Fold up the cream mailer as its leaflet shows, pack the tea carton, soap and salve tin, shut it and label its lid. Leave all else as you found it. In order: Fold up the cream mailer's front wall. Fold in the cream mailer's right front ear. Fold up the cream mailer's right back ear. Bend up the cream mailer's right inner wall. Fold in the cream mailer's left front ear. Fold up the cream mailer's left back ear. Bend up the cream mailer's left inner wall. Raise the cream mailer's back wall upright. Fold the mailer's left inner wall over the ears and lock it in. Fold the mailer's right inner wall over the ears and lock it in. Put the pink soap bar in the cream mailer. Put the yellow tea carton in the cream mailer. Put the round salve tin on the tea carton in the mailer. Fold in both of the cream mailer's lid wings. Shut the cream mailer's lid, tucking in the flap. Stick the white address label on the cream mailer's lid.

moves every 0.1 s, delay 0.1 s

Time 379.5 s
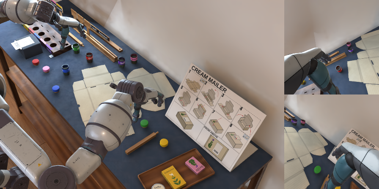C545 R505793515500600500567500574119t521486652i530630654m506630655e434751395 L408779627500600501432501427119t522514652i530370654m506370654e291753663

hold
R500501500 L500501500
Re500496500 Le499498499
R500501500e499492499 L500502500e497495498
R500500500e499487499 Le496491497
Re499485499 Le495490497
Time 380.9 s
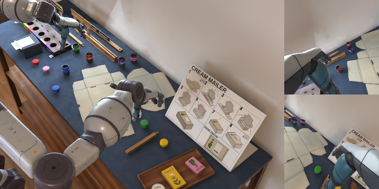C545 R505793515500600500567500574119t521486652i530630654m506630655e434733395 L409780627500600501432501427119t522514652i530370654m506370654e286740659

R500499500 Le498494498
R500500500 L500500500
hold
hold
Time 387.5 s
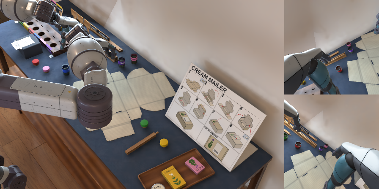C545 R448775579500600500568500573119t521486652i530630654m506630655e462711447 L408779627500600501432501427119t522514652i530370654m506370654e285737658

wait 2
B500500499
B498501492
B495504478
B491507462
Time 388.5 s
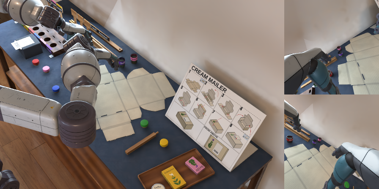C545 R453775555500600500578500563119t521486652i530630654m506630655e448711423 L420779609500600500422501437119t522514652i530370654m506370654e302738657

B483513425
B484512430
B486511438
B488509449
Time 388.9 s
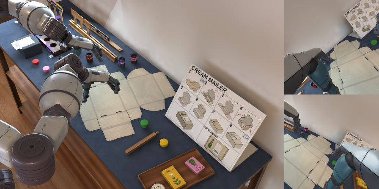C545 R453775520500600501589500545119t521486652i530630654m506630655e420711392 L432779579500600501411501455119t522514652i530370654m506370654e327738651

B492506463
R501501501499500500500 B495503479
hold
hold
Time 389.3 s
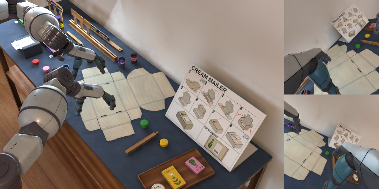C545 R449775501500600501594500535119t521486652i530630654m506630655e403711378 L436779562501600501406501466119t522514652i530370654m506370654e340738645

hold
hold
hold
hold
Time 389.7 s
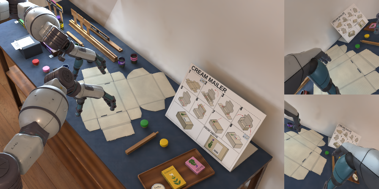C545 R450775501500600500594500535119t521486652i530630654m506630655e403711378 L436779563501600500406501466119t522514652i530370654m506370654e340738645

Rm500499500
Ri497500500m500482500
Ri494500500m500450485
Ri493500499m502434457
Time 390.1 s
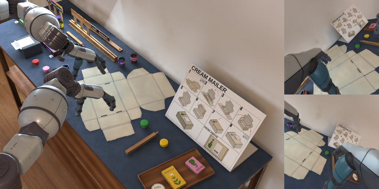C545 R450775501500600500594500535119t521486652i529630654m506625655e403711378 L436779563501600500406501466119t522514652i530370654m506370654e340738645

Rm503450443
Rm503478458
Ri499500500
Rm500499495
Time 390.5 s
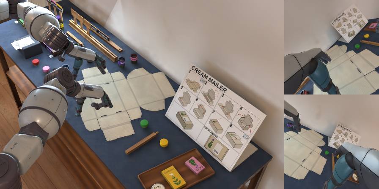C545 R450775501500600500594500535086t521486652i522630653m508556598e403711378 L436779563501600500406501466119t522514652i530370654m506370654e340738645

hold
hold
hold
R493507514500500499500t500503501i500490502 L515517514495503498500t500497501i500503501m500503500
R486515529t500506502i500487502 L531535528489505495500t500494501i500506501m500507500
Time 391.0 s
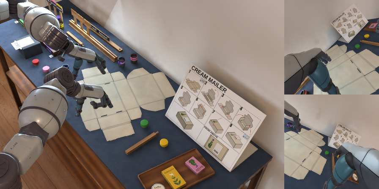C545 R450775501500600500594500535085t521486652i522629653m508555593e403711378 L437779563501600500406501466119t522514652i530370654m506370654e340738645

R482520539500500499500t500509501i500486501 L539547539486506494500t500491501i500509501m500509500e468522513
R483518540501500498500t500511501i500489500 L539545540485506493500i500505500m500505500e473519509
R482518537501500498500t500510500i500490500 L539544538486506493500t499495500i500504500m500505500e479518505
R482519534501500498500t500510500i500490497 L537545535486506493500i500501500m500502500e485520500
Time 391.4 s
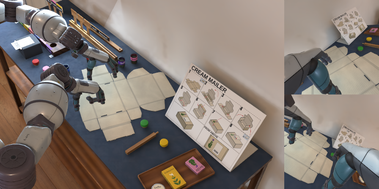C545 R443783516502600501594498535064t522498654i522611655m508555593e410716389 L452797576507598481403502474105t522504653i530380655m506378654e330745649

R482518534501500498500t499510499i500490491 L533543530488505493500t500490501i500506501m500504500e492518497
R483518535t500509499e516515537 L526542525490504494500t500499500i500499500m500501500
R482519537500500499500t500508496i501496492e516515538 L516540516494502496500t500502500i500500499
R482518537501500498500t502509489i502496492e514515539 L508535509i500499499
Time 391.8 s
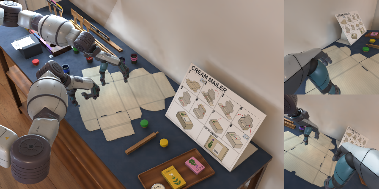C545 R435790530504600501594496535045t521511653i522598646m508555593e417722403 L465814586511593466402505481096t521499654i530382655m506382654e327751648

R482518536501500498500t502510487i500498497e512517540 L502529502
R482518535501500498500t501509498i501495498m500500498e510518540 L500522499500500499500
R482518535t499499500i500499498m500500499e508518541 L499513500
R482520536501500498500t500500495i500500499e506519541
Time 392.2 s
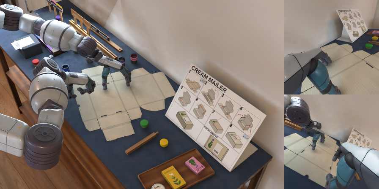C545 R428797545507600502594493535031t524522644i524593640m508555592e422729419 L466822588512593465402506481101t521503653i530382654m506382654e327756646

R484520536t500505496i500497500m500500499e504519541 L499513499
R485520535501500498500t500499498i500501499m500500501e503518540
R487519531t500499500i500501500
R489522526t500503498i500497499m500500498 Lt499498500m498500501
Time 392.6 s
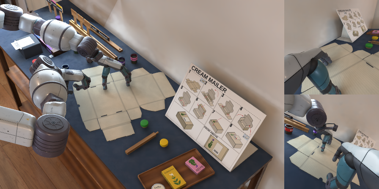C545 R420805559509600503593490534030t523523640i524593639m508555592e424736436 L466822588512593465402506481101t522503653i530382654m507382654e328755645

R493523518500500499500t500500497i500501499m500500501
R496525511m500500501e496514513
R500527505e496512505
R502526502t500499499e496511501 Lm498501501
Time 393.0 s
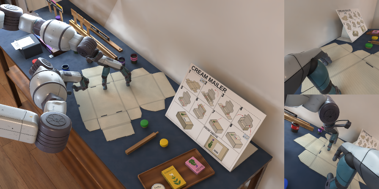C545 R417815565510599503593490534031t523523637i524594638m508554593e423744445 L466822588512593465402506482101t522503653i530382654m506381654e328755645

R502519500e497509499 Lt498498500
Re499503499 Lt498497500
hold
hold
Lm498501501
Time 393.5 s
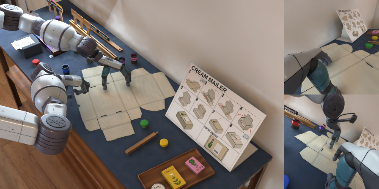C545 R417821565510599503593489534032t523522636i524594638m508555593e422747446 L466822588512593465402506482101t521503653i530382654m506381654e328755645

hold
R502501501
R503501501 Lt499496501m499501502
hold
R503501501
hold
Lt499495500m499500500
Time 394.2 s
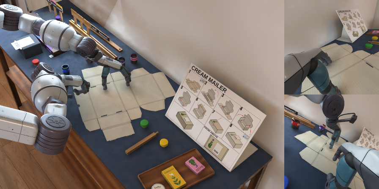C545 R418821566510599503593489534032t523522636i524594638m508555593e422747446 L466821588513593465402507481100t521503653i530382654m506382655e327756645

R502506502 L499514499t499495501
R503517504 L499516499
R504525504e497511504 L499517499
R504526503e497510503
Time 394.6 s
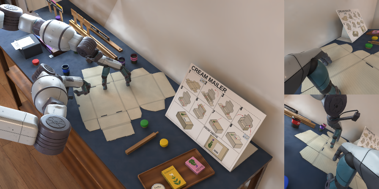C545 R418825566510599503593490534032t523522636i524594638m508555593e421748447 L466822588512593465402506481100t522503653i530382654m506381655e328755645

R503519502e497507501 L499517499
R502511501e498504500 Lt498495500
Rt501499501 Lm498501500
Rt502498502
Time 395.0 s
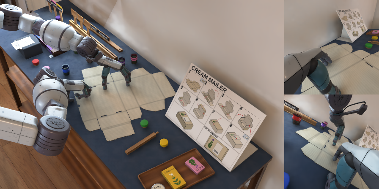C545 R418829567510599503593490534031t522523635i524594638m508555593e420751448 L466822588512593465402506482100t522502653i530382654m506381654e328755645

hold
R504506501t502497503 Lm498503501
R508505503
R512504504
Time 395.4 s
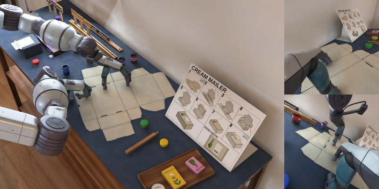C545 R418829567509600503593490535032t523522635i524594638m508555593e420751448 L466822588512593465402506482100t521502653i530382654m506381654e328755645

R515503505 L497517499m499503501
R513502504t502499502 L496517499
R509501503 Lt498496501m499504501
R506499501501500498500
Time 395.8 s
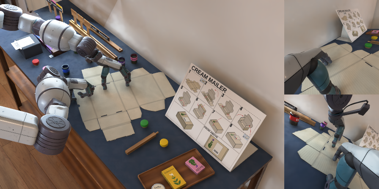C545 R422828568509600503593490535035t524519638i524594638m508555593e420750448 L465822588512593465402506482099t521500653i530382654m506379654e327755646

R505493501503500497500t501502500e502496496 Lt498498501m499507501
R505487501506500495500t501504499e501496492
R505481500511501493500t500505498e499499485 L498517498t498499500m499507501
R507479499514501491500e497503480 Lm499507501
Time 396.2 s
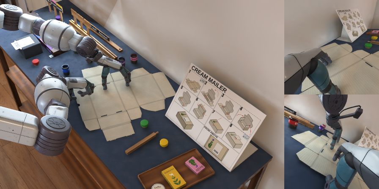C545 R422825568513599508593485534037t524517640i524594638m508555593e421749446 L465822588512593465402506482099t522501654i530382654m506379655e327755646

R510478500516502489500t500507496e496505480 Lt499500500i500501500m500503500
R507481500514502490500 L499517499t500496501i500504501
R492493496509501495500t499501499 L500517499t500495501i500504501
R482509493504500499500t499498500 L500517499t500495500
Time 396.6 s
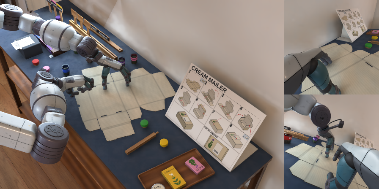C545 R424816569526593527590467527030t524524636i524594638m508555593e420750439 L466822588512593465402505482098t522502654i530385655m507381654e327755646

R483530493501500502500e492516496 L500517499
R491539497499500504500e493515501
R505526502e497508502 Lt499495501i500499500
R514509505500500500500e500501501 Lt499496501i500498500
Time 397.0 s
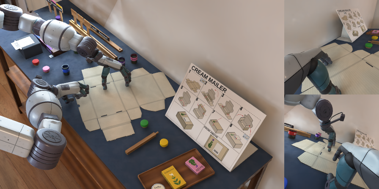C545 R418827566523593528591469527032t523522636i524594638m508555593e417756437 L466822588512593465402506482098t522503653i530386655m507381654e328755645

R518498505502500497500t500500501e501498500 Lt499497501
R517493505504501495500e500499499 Li500498499
R519486506506502494500t501502500e500499498 Lt499497500
R521479507509503494500e500498495 Lt499496500i500501500m499503500
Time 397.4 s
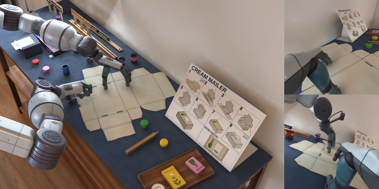C545 R423825568527591531590465526036t523518638i524594638m508555593e417757437 L466822588512593465402505482095t522498654i530384655m506380654e328755645

R524476507512503494500t502506498e499499491 L498517498t499501499
R528477507513503494500t502507497e499500491 Lt500505499i500501500
R528482508510502495500t500501499e500499496 Lt499506500i500499500
R531488510506502497500e503496502 Lt499506500i500498500
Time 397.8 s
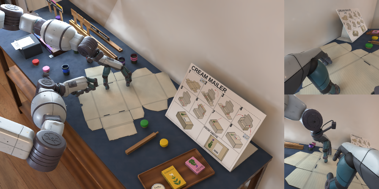C545 R432815571534584543588455517030t524523636i524594638m508555593e416756434 L467822588511593465402505482090t522494653i530385655m506380654e328755645

R534497512502500501500e505492506 Lt499507500
R532511512498498505500e505492506
R527521510497496509500e504493506 Lm500502501
R519526508497496510500e502496506
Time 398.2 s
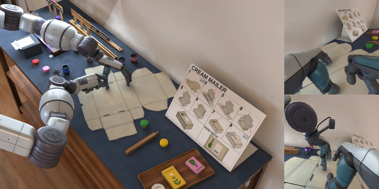C545 R444816576532584544589458517032t524522636i524594638m508555593e418753436 L466822588511593465402505482091t522493654i530383655m506381654e328755645

R511521504e500501504 Lt499508500i500499500
R505513502e499503503 Lt499508499
R501507500 Lm499501500
R501497500500501499500
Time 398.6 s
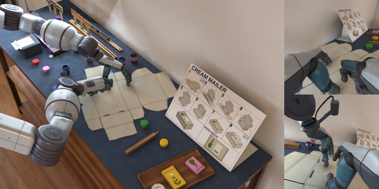C545 R448823577524587543591465520032t524522636i524594638m508555593e418753438 L466822588511593465402505482091t523493654i530382655m507381654e328755645

R501484500501502496500
R497475499502502495500e502495496
R486480495500500500500e503492492
R478486491498498504500e503489490
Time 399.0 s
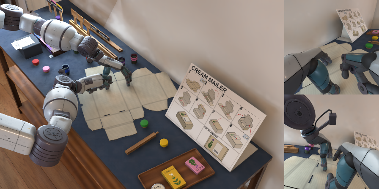C545 R447816577529585544590460518032t524522636i524594638m508555593e419752437 L467822588511593465402505482091t522494654i530382655m507381654e328755645

R476485490497498507500e503487489
R482480487496501508500e505483491
R489477481493506510500e507480494
R495479473490513512500e507479498
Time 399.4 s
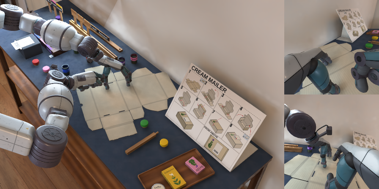C545 R438809571521589540593469519032t524522636i524594638m508555593e420747433 L466822588511593465402505482091t522494654i530382655m506381654e328755645

R499482464487520513500e507481503
R500489456486526514500e505487507
R497499452486531514500e502498509
R495505453489534511500e499508510
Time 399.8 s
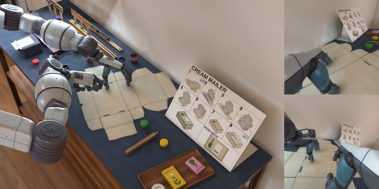C545 R436802555513597520599488494032t524522636i524594638m508555593e422741433 L466822588511593465402505482091t522493654i530382655m506381654e328755645

R490513456492535508500e496517509
R487518458494535507500e498510508
R486519459496536505500e502498508
R489515465496531504500e507485507
